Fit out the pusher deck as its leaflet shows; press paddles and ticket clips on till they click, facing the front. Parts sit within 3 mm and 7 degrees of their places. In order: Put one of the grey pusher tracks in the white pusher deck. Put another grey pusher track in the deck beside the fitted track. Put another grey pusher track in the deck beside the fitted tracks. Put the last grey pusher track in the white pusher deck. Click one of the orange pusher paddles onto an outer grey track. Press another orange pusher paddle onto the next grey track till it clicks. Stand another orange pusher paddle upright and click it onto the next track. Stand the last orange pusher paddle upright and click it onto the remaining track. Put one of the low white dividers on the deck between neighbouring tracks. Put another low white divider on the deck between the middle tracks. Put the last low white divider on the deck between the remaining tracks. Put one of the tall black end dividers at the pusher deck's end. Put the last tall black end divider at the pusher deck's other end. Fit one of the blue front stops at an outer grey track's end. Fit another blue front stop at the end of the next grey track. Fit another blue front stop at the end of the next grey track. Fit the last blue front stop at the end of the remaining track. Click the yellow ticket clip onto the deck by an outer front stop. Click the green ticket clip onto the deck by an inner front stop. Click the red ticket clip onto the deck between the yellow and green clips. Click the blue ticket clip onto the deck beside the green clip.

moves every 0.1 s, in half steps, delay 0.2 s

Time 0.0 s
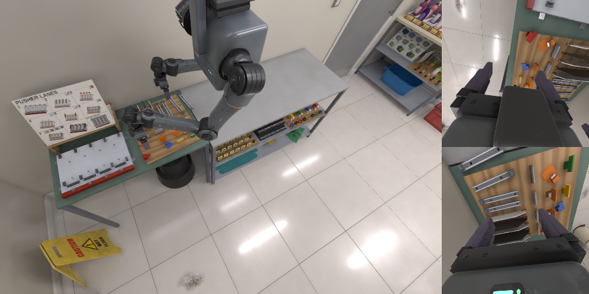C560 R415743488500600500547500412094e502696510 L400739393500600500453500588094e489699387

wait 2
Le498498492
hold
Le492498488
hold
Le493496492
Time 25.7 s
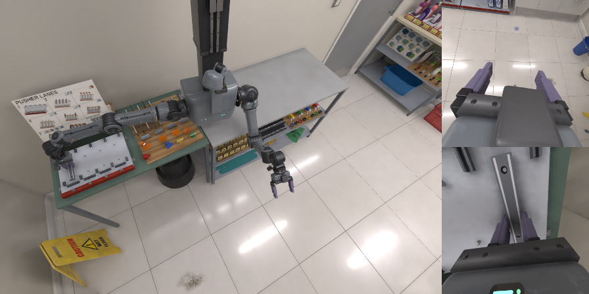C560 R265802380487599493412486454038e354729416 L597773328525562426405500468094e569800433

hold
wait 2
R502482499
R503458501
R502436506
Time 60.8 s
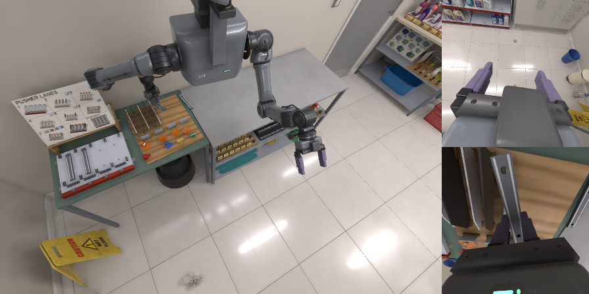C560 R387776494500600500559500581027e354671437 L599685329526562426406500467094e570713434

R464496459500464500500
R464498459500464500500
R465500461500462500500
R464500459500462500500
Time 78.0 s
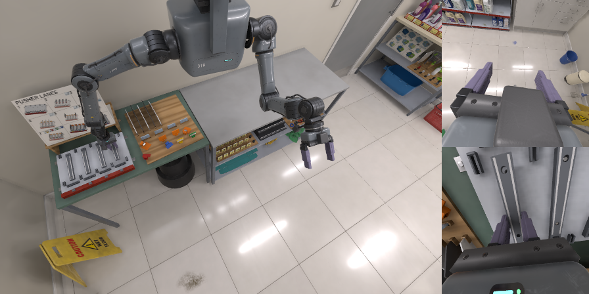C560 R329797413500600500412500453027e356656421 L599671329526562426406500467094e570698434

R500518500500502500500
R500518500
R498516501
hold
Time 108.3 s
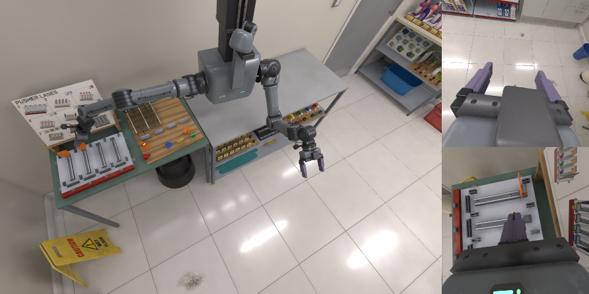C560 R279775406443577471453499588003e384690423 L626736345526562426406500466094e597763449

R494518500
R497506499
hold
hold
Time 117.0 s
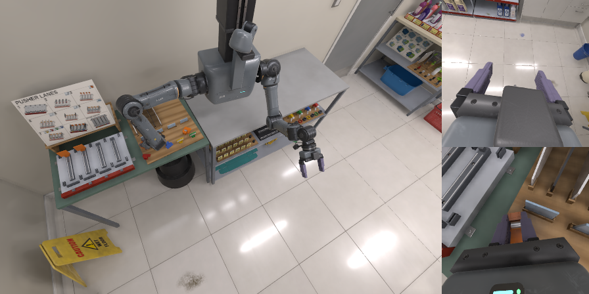C560 R372802426436571529542500591025e397681403 L626736345526562426406500466094e597763449

R499470498502500485500
R500488500502498474500
R504494501501496468500
R506496498499496465500
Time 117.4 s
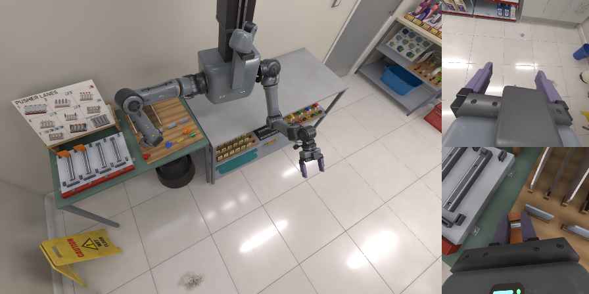C560 R372796425444577530540494591025e401668405 L626736345526562426406500466094e597763449

R503496497499496463500
R503496497498496465500
R504496499498496465500
R504496499497496463500e500476519
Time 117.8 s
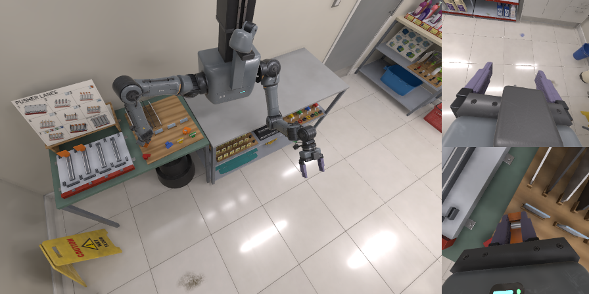C560 R373795425466590527535485593025e402658411 L626736345526562426406500466094e597763449

R503494497495494464500
R503494495495494464500
R503496497495494464500
R501496497493494464500
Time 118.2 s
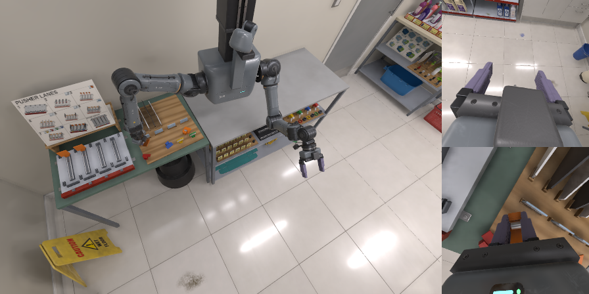C560 R374794424491597524525479594025e401654415 L626736345526562426406500466094e597762449

R501494497491494465500
R501494497491494465500
R501496497491494465500
R501496496491496465500
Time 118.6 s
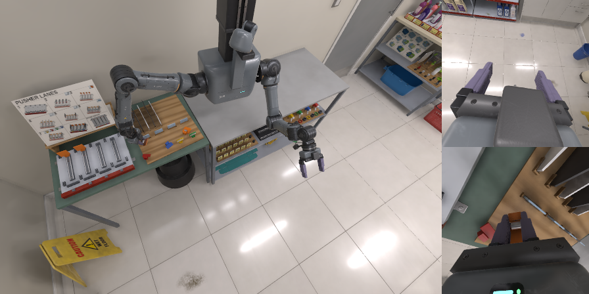C560 R374793424517597518515479597025e397655420 L626736345526562426406500466094e597762449

R501498496489496466500
R499498496488494468500
R501500497488496468500
R501502496485496467500
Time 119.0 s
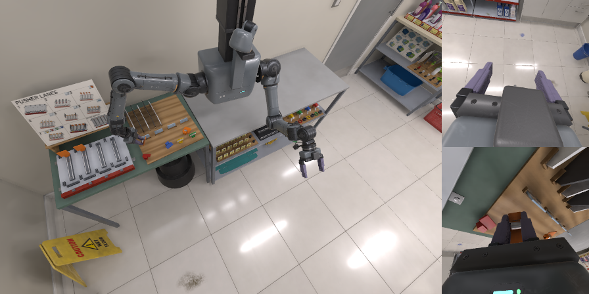C560 R374792423541590512506484599025e391662426 L626736345526562426406500466094e597762449

R501504496485496467500
R503504497485498467500
R503510497487498471500
R501518497489498478500
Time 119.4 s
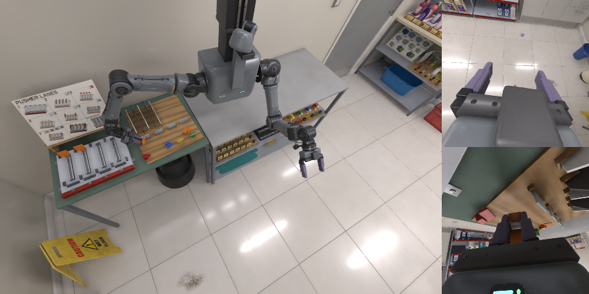C560 R375793422563578504500494600025e384673433 L626736345526562426406500466094e597762449

R501532497494498487500
R499542498
R499534498
R500522500
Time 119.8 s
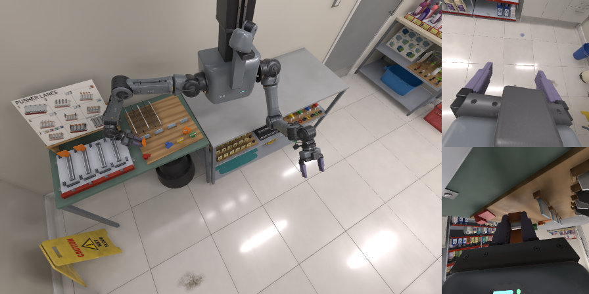C560 R375799422571570502498500600025e380686437 L626736345526562426406500466094e597762449

R498514501
R498510501
R500506500
hold
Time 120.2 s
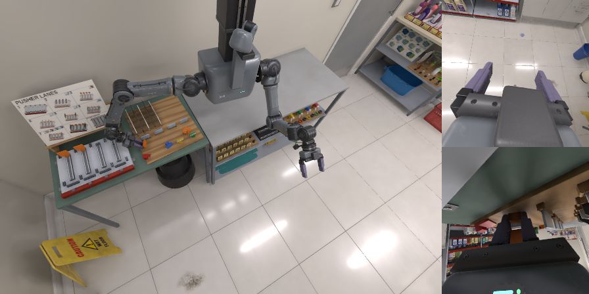C560 R375803422571571501498500600025e380690437 L626736345526562426406500466094e597762449

hold
R500504500501500502517
hold
hold
hold
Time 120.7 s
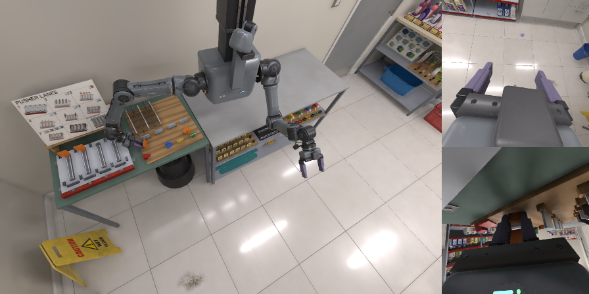C560 R375803422571571502498500600025e380689436 L626736345526562426406500466094e597762449

R502502499
hold
hold
hold
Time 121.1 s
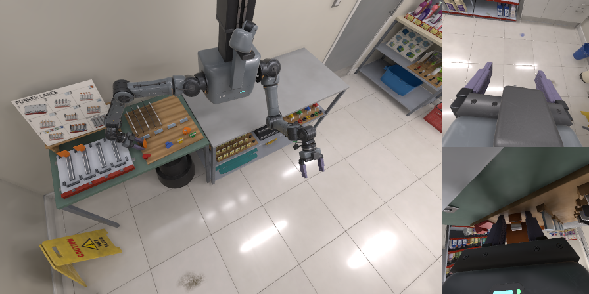C560 R375803422570571502498500600042e380690436 L626736345526562426406500466094e597762449

R501476502
R501448502
R498426501
R499416498498500501500
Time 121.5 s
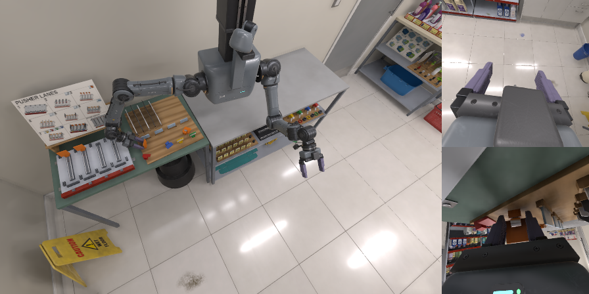C560 R375798422570571502498499600042e380684437 L626736345527562426406500466094e597762449

R499434498487494504500
R501462497478488509500
R501482497472484511500
R499488496471482513500
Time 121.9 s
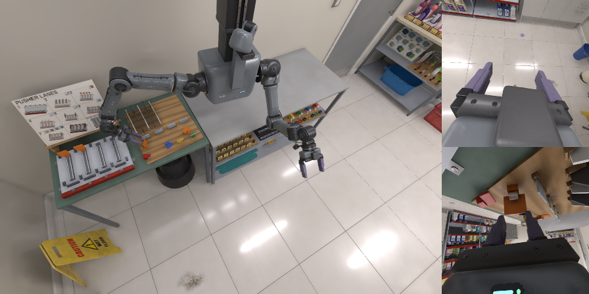C560 R375784422567574498493509599042e383669437 L626736345527562426406500466094e597762449

R497490499473482515500
R497492499473482515500e513478488
R499492496473480515500e514480485
R499490496474480517482
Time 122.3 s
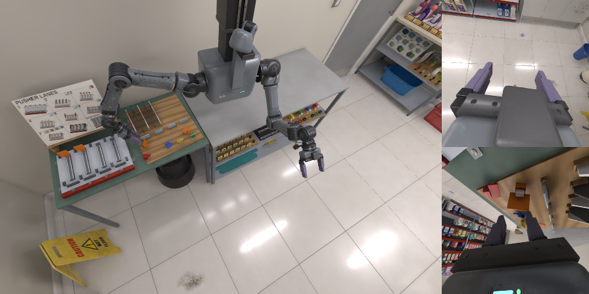C560 R374782421559580490478528593042e386664436 L626736345527562426406500466094e597763449

R499490498474480518500
R499492498474480518500
R499492498476480518500
R497490499477480520500
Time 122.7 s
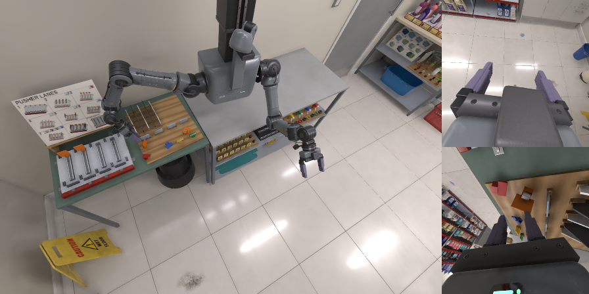C560 R374780420550585482458542581024e390658433 L626736345527562426406500466094e597763449

R497490499479480519500
R499490498479478519500
R501490497479478521500
R501490497479480521500
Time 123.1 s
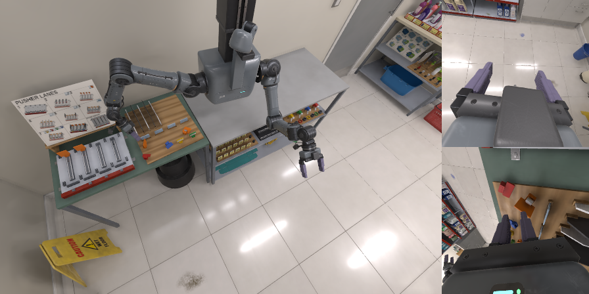C560 R374777420541588475440546565024e393654431 L626736345527562426406500466094e597763449

R501492497482478522500
R504494499482478522500
R506494498482478524500
R506498500484478524500
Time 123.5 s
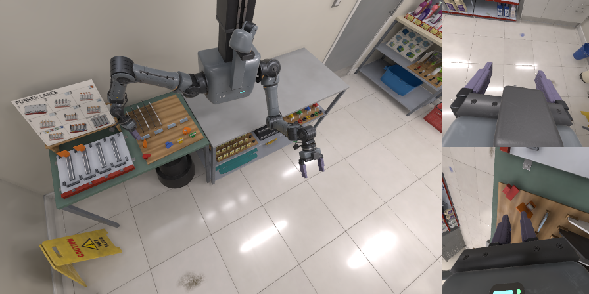C560 R374775419530590467422543546024e396650429 L626736345527562426406500466094e597763449

R506500498486478523500
R506502498487478525500
R508504498487478525500
R508504498487478525500
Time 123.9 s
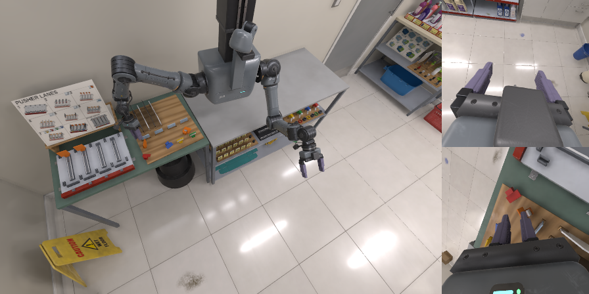C560 R376775419519590461409530527024e398648427 L626736345527562426406500466094e597763449

R506504498487478527500
R504506501489478526500
R506506500491480524500
R506510498492484521500
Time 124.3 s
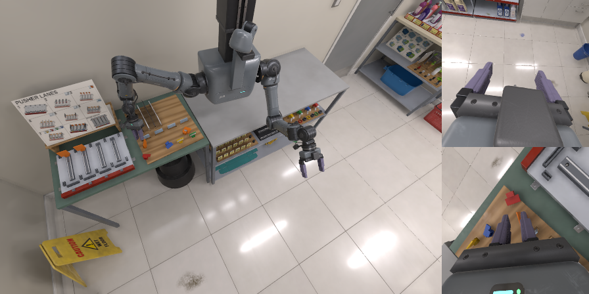C560 R377776419507589455401512508024e398649427 L626736345527562426406500466094e597763449

R504520499497488516500
R502528499499494509500
R500520500
hold
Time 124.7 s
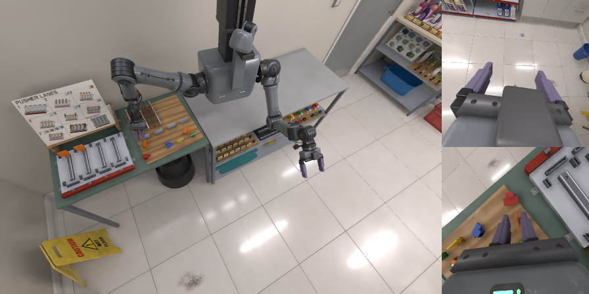C560 R378781418501588452400500499024e396652427 L626736345526562426406500466094e597763449

R501500502500500500500
hold
hold
R502518499
R503536501
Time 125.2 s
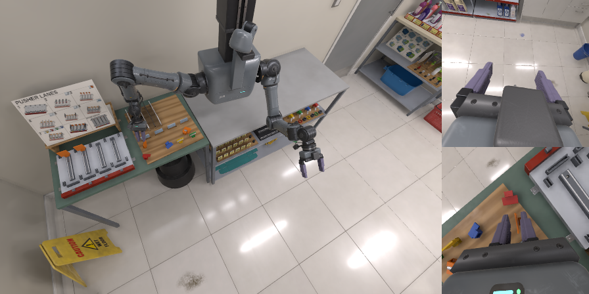C560 R378781419501588452400500499024e395653427 L626736345526562426406500466094e597763449

R503540501
R500538500
R500530500
R500520500
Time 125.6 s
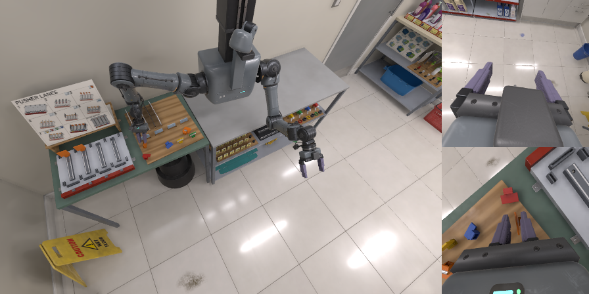C560 R378789419501588452400500499024e391660428 L626736345526562426406500466094e597763449

R500510500
hold
hold
R500500500500500500476
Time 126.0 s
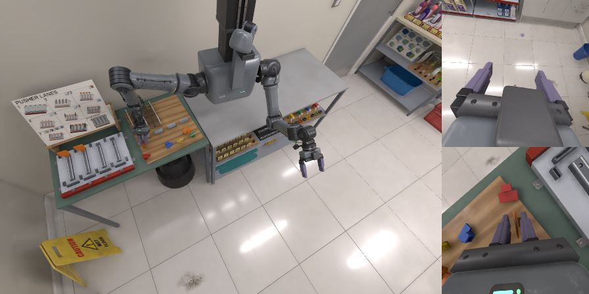C560 R378793419501588452400500499024e390662428 L626736345526562426406500466094e597763449

hold
hold
hold
hold
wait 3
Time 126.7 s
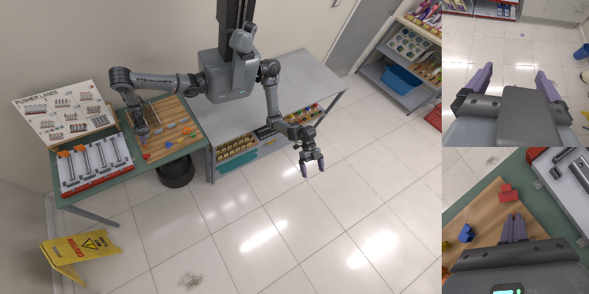C560 R378793419501588452400500499003e390662428 L626736345526562426406500466094e597763449

R497478499
R492456500500502500500
R467454502502508499500
R440466502504518499500
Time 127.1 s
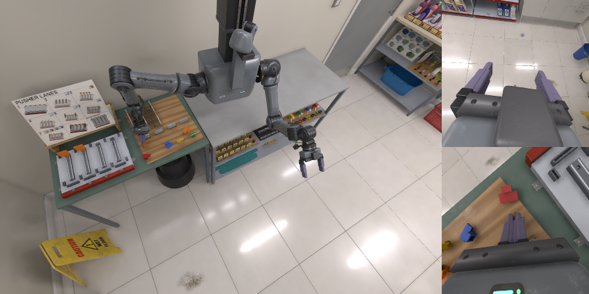C560 R378788419500588452400500499003e392658427 L626736345527562426406500466094e597763449

R425478502506526498500
R421488502506532498500
R418492500504534499500
R418492500504534501500
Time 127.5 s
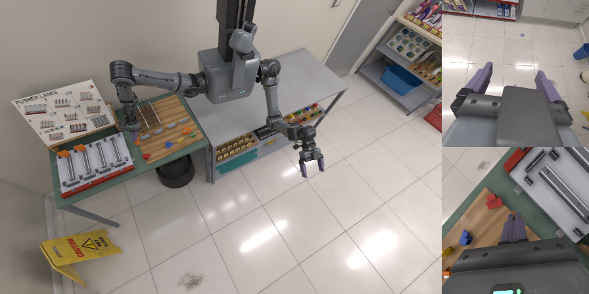C560 R362782419493590456402501518003e394654428 L626736345526562426406500466094e597763449

R420492500504534501500
R420492498503534501500
R420492500501534502500
R420492500501534502500
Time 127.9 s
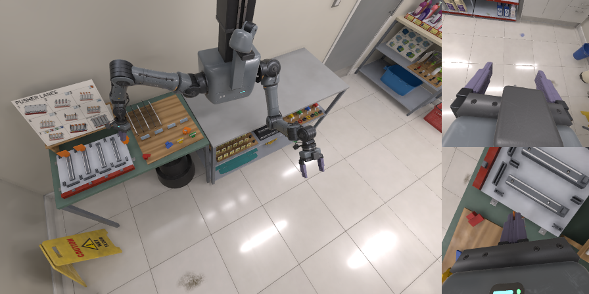C560 R344781419482591462410501543003e393655429 L626736345526562426406500466094e597763449

R418492500501534502500
R420492498501534504500e493514498
R420492500499534504500e491516499
R420492500497534505500
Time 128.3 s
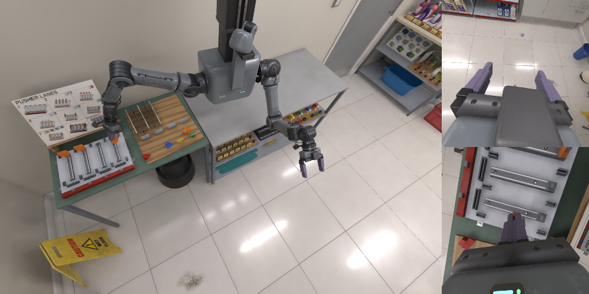C560 R326779419472590468424500565003e391657430 L626736345526562426406500466094e597763449

R420492500497534505500
R420494500497534503500
R420494498497530503500
R424498498497522505500
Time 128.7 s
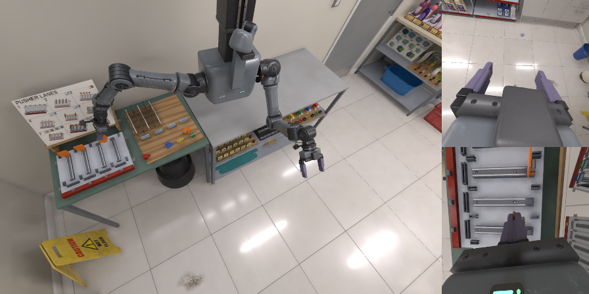C560 R308777419462589475444500583003e388662431 L626736345526562426406500466094e597763449

R448512500499512504500
R475526499
R492520500
hold
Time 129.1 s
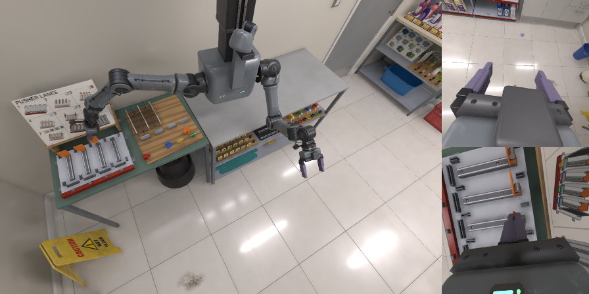C560 R296780418458588478453500588003e385671432 L626736345526562426406500466094e597763449

hold
R500510500497500499500
R500522500
R500524500
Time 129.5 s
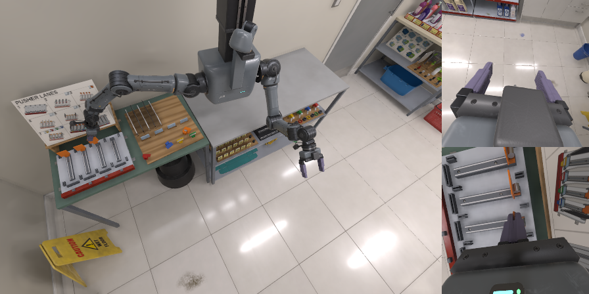C560 R296781418458588477453500588003e384672432 L626736345526562426406500466094e597763449

R500518500
R500514500
R500512500
R503514501
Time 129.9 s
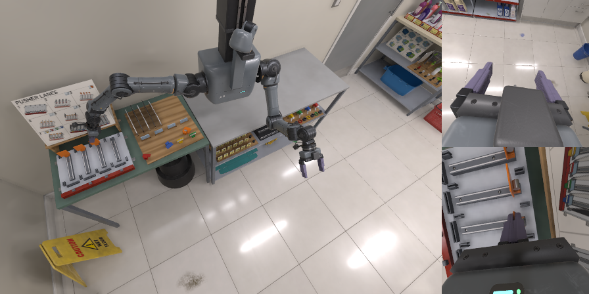C560 R296786418458588477453501588003e383676432 L626736345526562426406500466094e597763449

R505520503
R507526502
R509530501
hold
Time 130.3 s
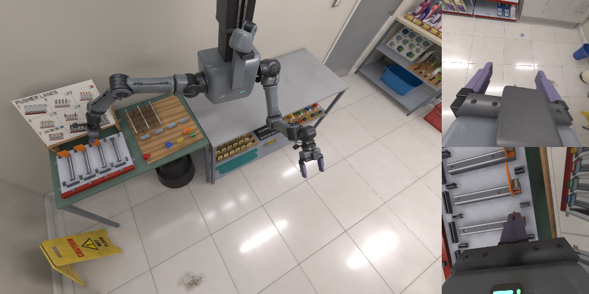C560 R295787418458588477453501588003e383676432 L626736345526562426406500466094e597763449

R509528503
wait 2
R507510502
R503496501
R501492502
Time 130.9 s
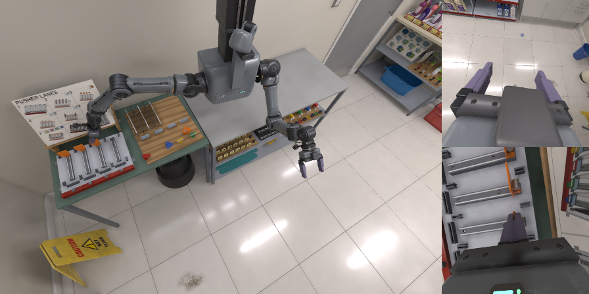C560 R295787418457587477453501588003e383676432 L626736345526562426406500466094e597763449

hold
hold
hold
R502504499500500500521
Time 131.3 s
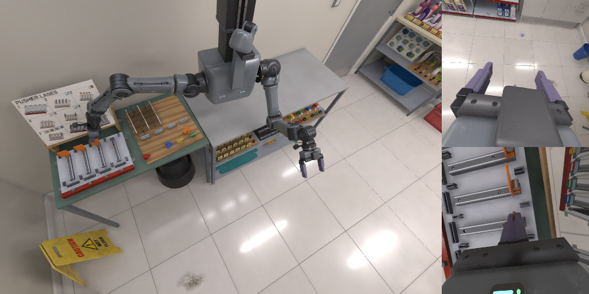C560 R296786418458588477453501589003e383676432 L626736345526562426406500466094e597763449

R502508499
hold
hold
hold
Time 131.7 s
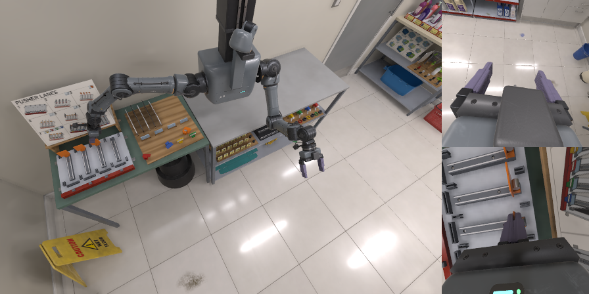C560 R296787418458588477454501589017e383676432 L626736345526562426406500466094e597763449

R500478500
R506454500
R529446497498496501500
R556452493496488501500
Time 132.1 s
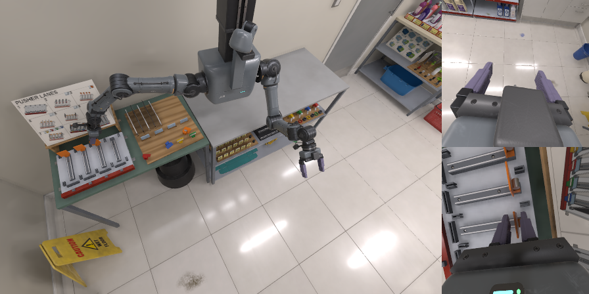C560 R296783418458588477453501588024e384672432 L626736345527562426406500466094e597763449

R581472490494478502500
R594492485492470502500
R598504486492468502500
R595508489491468505500
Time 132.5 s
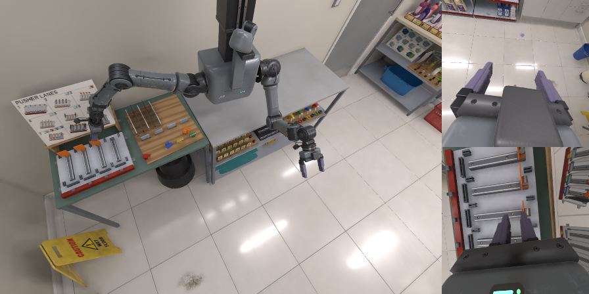C560 R310775417460586469443503582024e390659432 L626736345527562426406500466094e597763449

R581508490491472505500
R560508492493480504500
R532504496496490501500
hold
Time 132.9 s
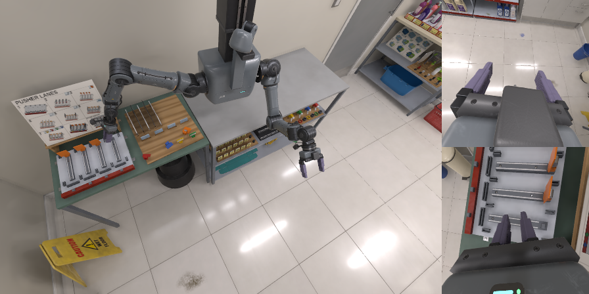C560 R329776414464582456426504568024e391655432 L626736345527562426406500466094e597763449

hold
hold
hold
hold
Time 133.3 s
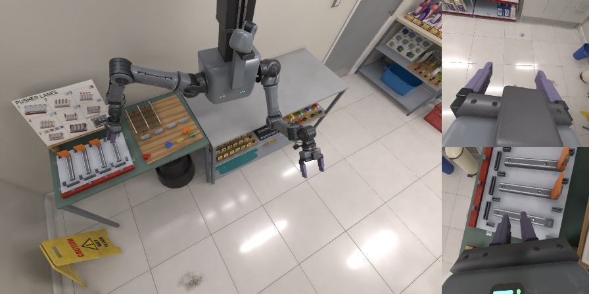C560 R332776414465582454425505566024e391655433 L626736345526562426406500466094e597763449

B500503500
B499510500
B497520500
B495531500
R505504503 B494541501
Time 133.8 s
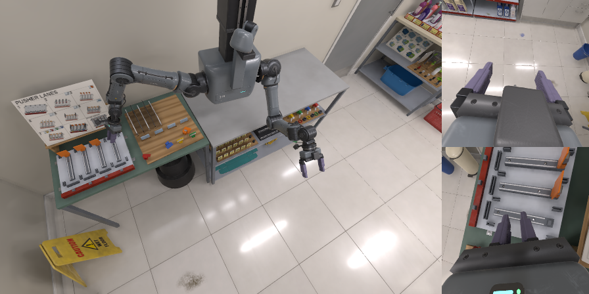C560 R334776415465582454425505566024e395655435 L628736346526562426406500466094e601763451

B493549501
B492555501
B491559501
B491562501
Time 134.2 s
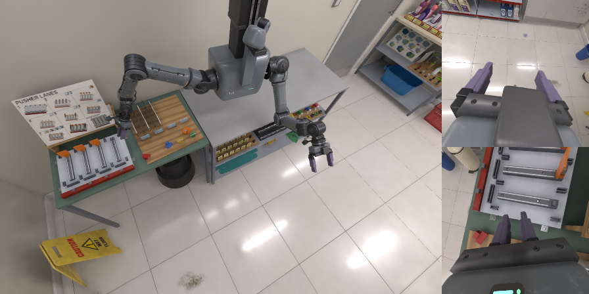C560 R351776424466582454425505565024e414655444 L646736355527562426406500466094e620763462

B491564500
B491564500
B491561501
B492557501
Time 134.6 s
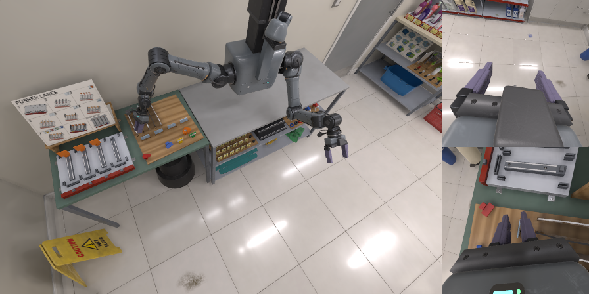C560 R377777437466582454424505565024e440655458 L672736369527562426406500466094e645763475

B493551501
B494544501
B495535500
B497526500
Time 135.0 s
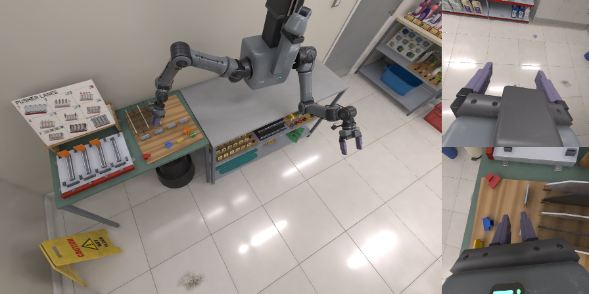C560 R400777449466582454424505565024e461655468 L694735382527562426406500466094e666763487

B498515500
B499506500
hold
hold
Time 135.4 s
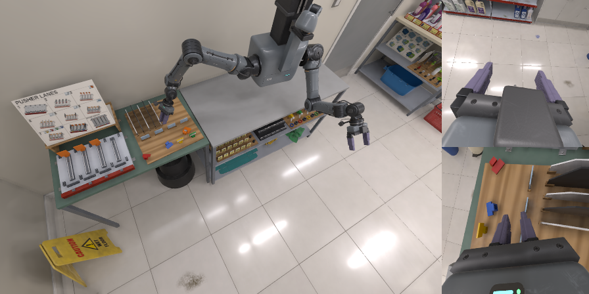C560 R409777453466582454424505565024e468655472 L704735386527562426406500466094e673763490

hold
hold
hold
hold
